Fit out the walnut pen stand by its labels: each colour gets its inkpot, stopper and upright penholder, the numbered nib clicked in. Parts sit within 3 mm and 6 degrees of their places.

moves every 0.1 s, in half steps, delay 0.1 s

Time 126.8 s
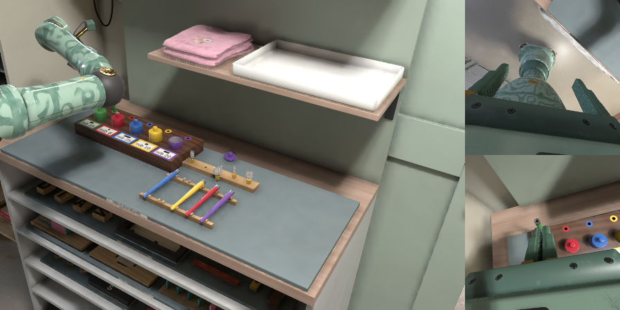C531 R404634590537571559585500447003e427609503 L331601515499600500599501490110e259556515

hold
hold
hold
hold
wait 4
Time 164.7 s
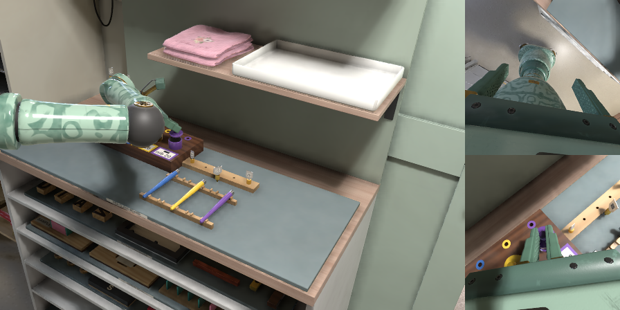C531 R466659546565567535548499412012e458611461 L331601515499600500599501490110e259556515

hold
hold
hold
R501506496e500496502
R501512494e500496500
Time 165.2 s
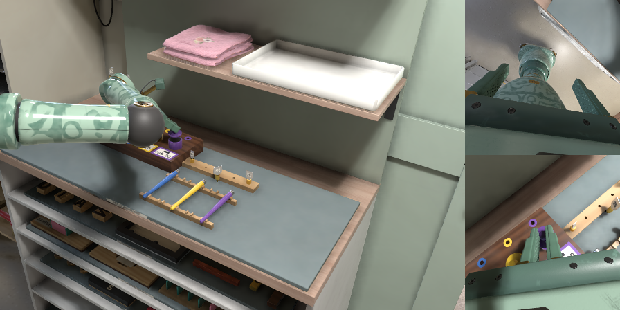C531 R467660545565567535548500412012e458611461 L331601515500600500599501490110e259556515

R501514496
R499516498
R498514500
R498510500
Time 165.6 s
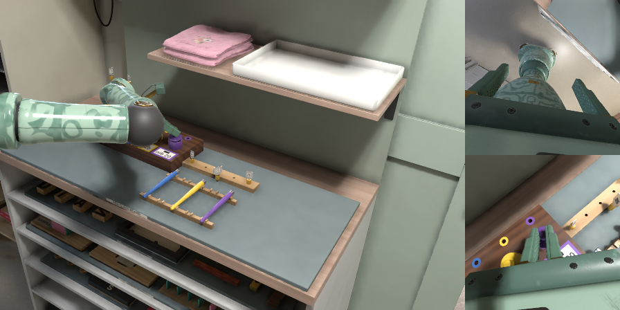C531 R467663545565567535548500412012e458611461 L331601515499600500599501490110e259556515

R500506500
hold
hold
R499498498
hold
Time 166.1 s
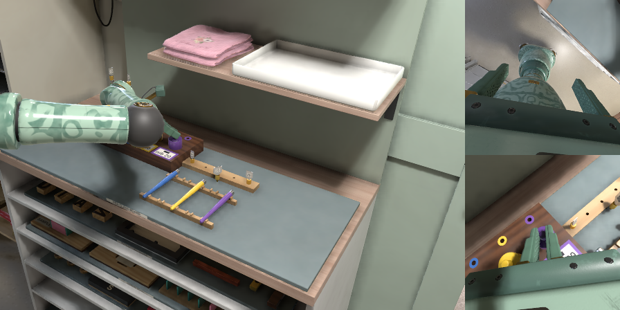C531 R467664545565567535548500412012e457612461 L331601515499600500599501490110e259556515

R500498498500500500518
hold
hold
hold
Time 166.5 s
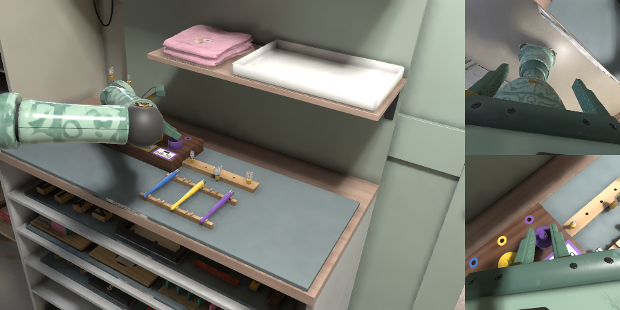C531 R467664545565567535548500412030e458612461 L331601515499600500599501490110e259556515

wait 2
R498496500
R501482494500500502500
R504468484497496505500
R512470460493492513500
R518486436487488519500
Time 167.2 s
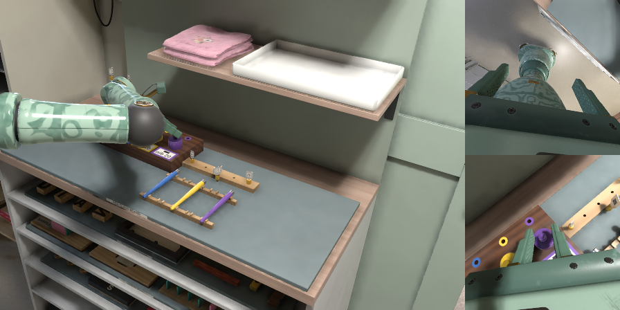C531 R467659543562570536550499413030e459608455 L331601515500600500599501490110e259556515

R524498421484484523500
R523508415481482526500
R524512413481482526500
R526514414479482526500
